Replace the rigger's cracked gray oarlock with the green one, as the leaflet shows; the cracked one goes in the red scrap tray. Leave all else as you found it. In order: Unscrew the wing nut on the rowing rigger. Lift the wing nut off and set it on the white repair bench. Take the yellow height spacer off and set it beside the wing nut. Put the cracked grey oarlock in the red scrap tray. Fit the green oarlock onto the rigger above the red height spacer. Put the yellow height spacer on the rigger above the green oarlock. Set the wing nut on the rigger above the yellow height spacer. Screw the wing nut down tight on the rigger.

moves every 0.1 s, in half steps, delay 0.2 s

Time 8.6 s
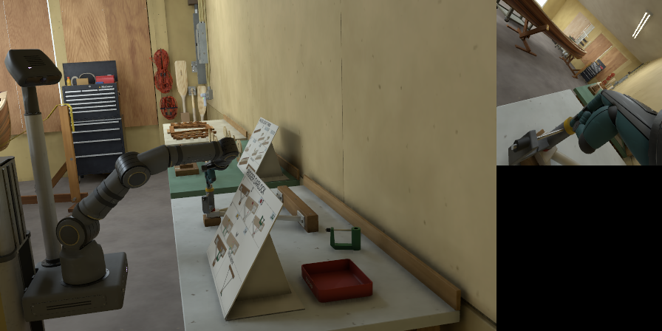C512 R456607670487596526458471586000t518537567i515539604m505537563e407576603

hold
hold
hold
R512498516
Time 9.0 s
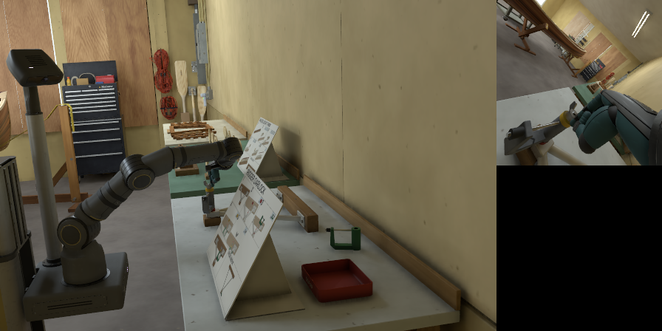C512 R459607671487596526459471586000t518537567i515540604m505537563e409577604

R520498535500502500500
R510498553500504500500
R489498557500506500500i499503501
R464498544502508499500
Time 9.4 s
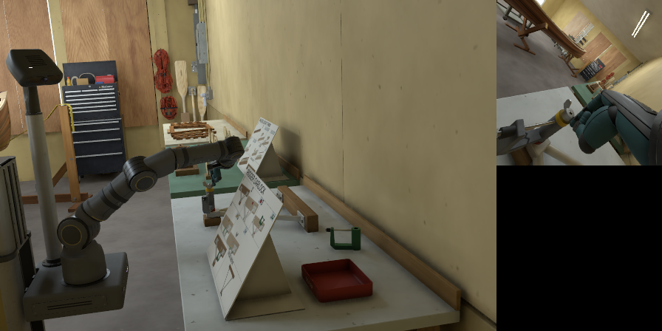C512 R461607675487596526459471587000t518537567i515539604m505537563e411580608

R446498527502510499500
R441498497500514500500
R444498471500516500500i499503501
R465500449500518500500
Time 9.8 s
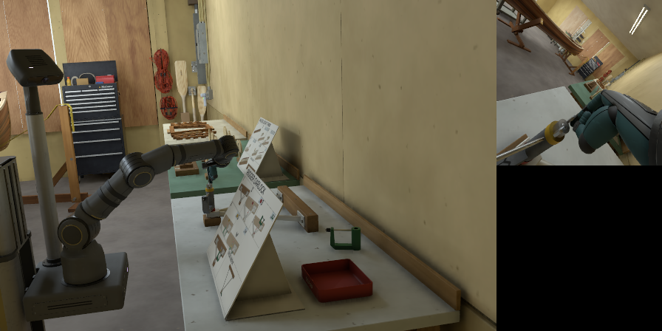C512 R455606681489596527464471588000t518537567i514541605m505537563e405574605

R488500439500518500500i499500500
R518500442500520500500i500498499
R542500454500522500500i500498499
R557500478500524500500i500496499
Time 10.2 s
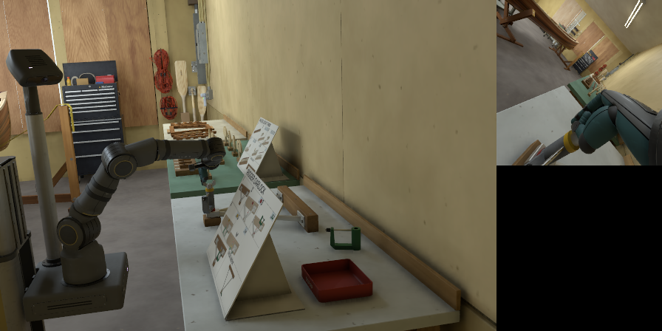C512 R451606673492596528473471592000t518537567i514545606m505537563e396566599

R561500504500526500500i500496499
R549498533500528500500i500496499
R529498553500530500500i500497499
R500498559500530500500
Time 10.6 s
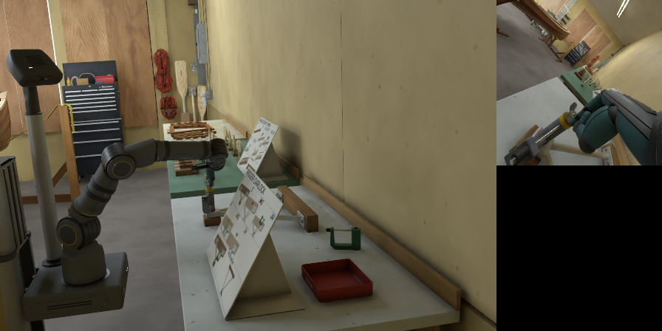C512 R459606670496596529484471594000t518537567i514540605m505537563e397567599

R473498555500532500500i500502500
R451496535500532500500i499502501
R438498511500534500500i499503501
R441500481500534500500i499503501
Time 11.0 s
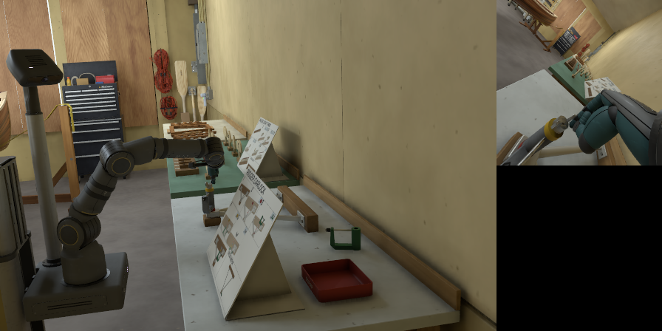C512 R459606679500596529501471596000t518537567i515537603m505537563e396566602

R452502457500536500500
R478502443500536500500i500501500
R504502438500538500500i499502501
R533500451497538502500i499500500
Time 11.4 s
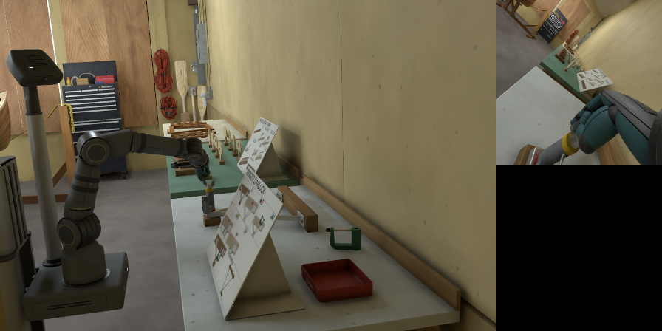C512 R451606677506596529519471594000t518537567i514543605m505537563e379557604

R552500467495538503500i500497499
R561500495492538503500i500497499
R558498520490538504500i500497499
R539498546492540505500i500496499
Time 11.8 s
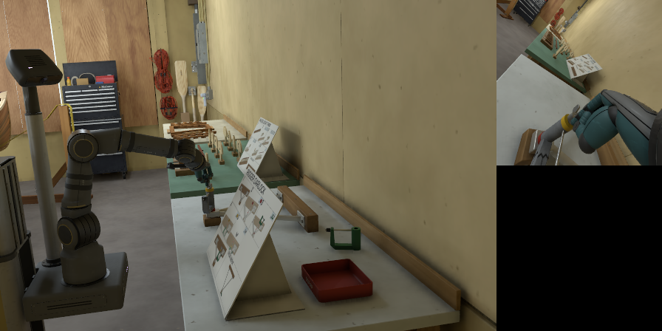C512 R456606670511596524541473587000t518537567i514541605m505537563e371555606

R517498560493540504500i500498500
R486498561493540504500i500499500
R461496551493538504500i500502501
R444496528493538504500i500501500
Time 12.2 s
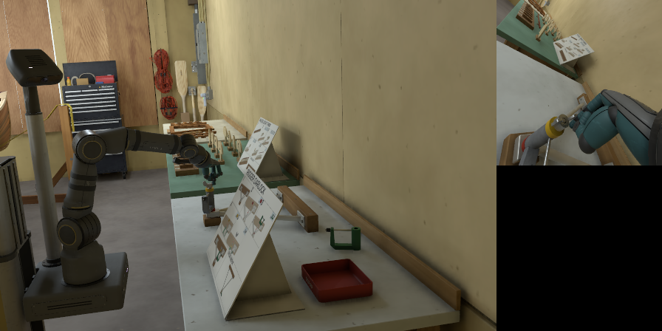C512 R461606676512598518558478579000t518537567i515537603m505537563e375556607

R437496502494538506500i500502500
R447496472494538506500i499501500
R466498450496538505500i499502501
R495498439498538501500i499503501
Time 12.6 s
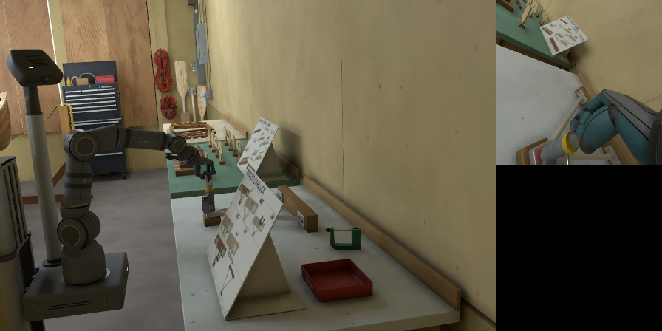C512 R453606680513598512574483565000t518537567i515541605m505537563e367555610

R520500442501536497500i500497499
R544500458502536496500
R557502481504536495500i500497499
R556502510503534493500i499500500
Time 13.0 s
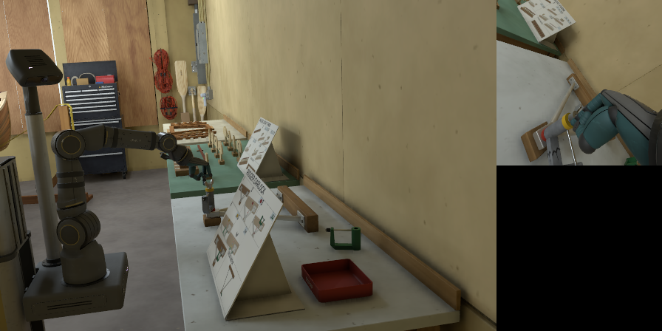C512 R452606671514599508586483549000t518537567i514540605m505537563e357555612

R546500535505532492500i500501500
R524498553504532491500i500501500
R501494561504532488500i499503501
R471494556504530488500i499504502
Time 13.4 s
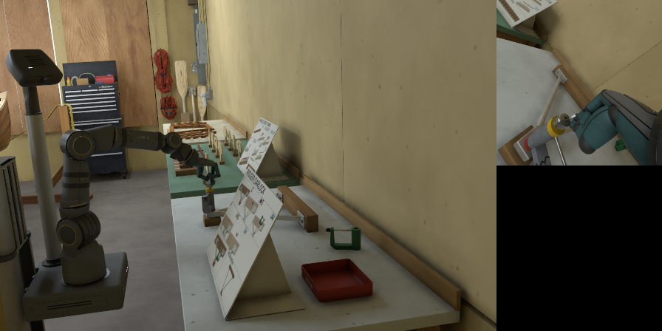C512 R460606673519598506593480530000t518537567i515536603m505537563e368555610

R452494540504528488500i499503501
R440496510502526489500
R440498484501524490500
R457498458500524493500i500501500
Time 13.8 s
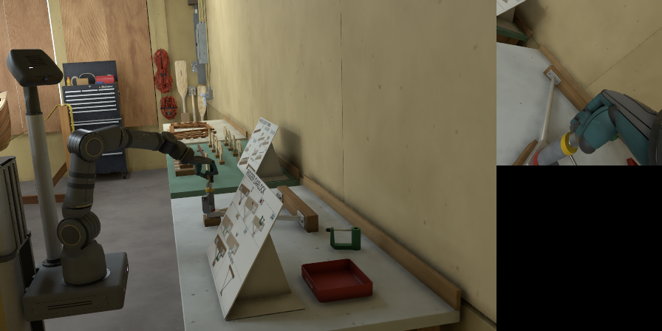C512 R456606680525597504595475516000t518537567i514541605m505537563e371556611

R480500442501522497500
R512500440500520500500
R535500450500518500500
R553500471500516500500i499502500
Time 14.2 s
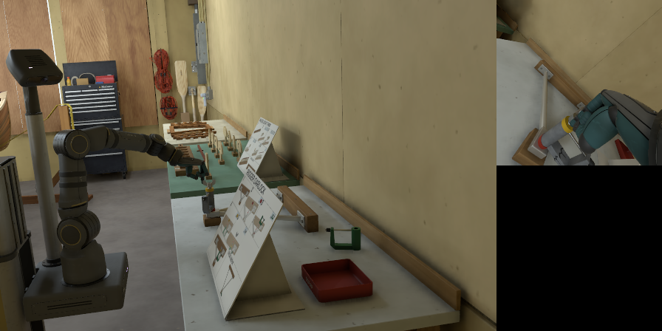C512 R450605673529596501596471502000t518537567i515539604m505537563e358555613

R562500497500514500500
R553500523500512500500i499505501e617516483
R538500545500510500500i499502501
R514498548
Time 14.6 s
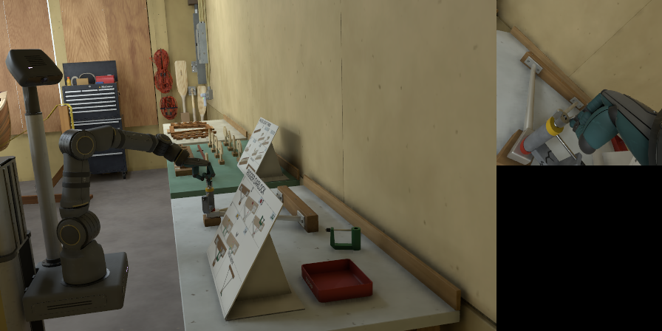C512 R458606671529596498596471494000t518537567i515538604m505537563e370555611

R496498543502504499500
R486500530
R484498520
R489486509
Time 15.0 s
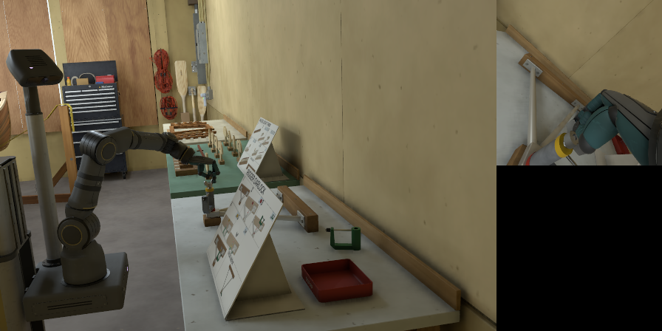C512 R459605678529596497595471491000t518537567i514540605m505537563e381558612

R495472503
R499468498500500507500
R500470496500500514500
R501470490502500525500
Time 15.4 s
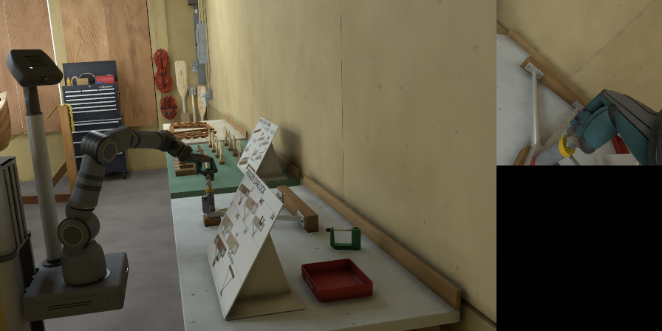C512 R458602679529596497595471491000t518537567i514540605m505537563e380558612

R498470485504500533500
R495472482504500536500
R495476482504500533500
R497480483503500527500
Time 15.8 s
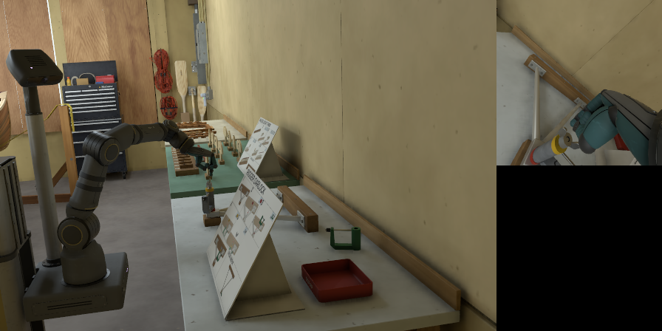C512 R457598678516599498598484490000t518537567i514540605m505537563e382559612

R499486487503500519500
R499492491500500512500
hold
hold
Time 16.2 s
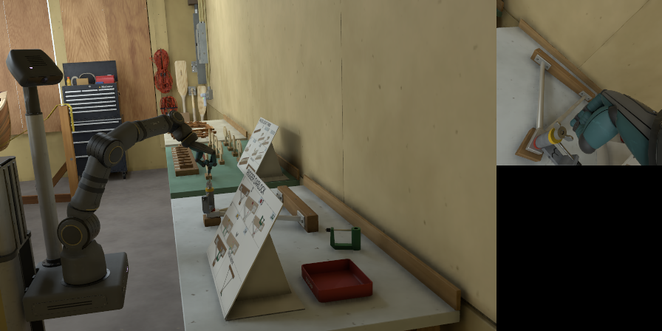C512 R456595676501600500600499490000t518537567i514540605m505537563e385560611

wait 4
R502498496
hold
hold
hold
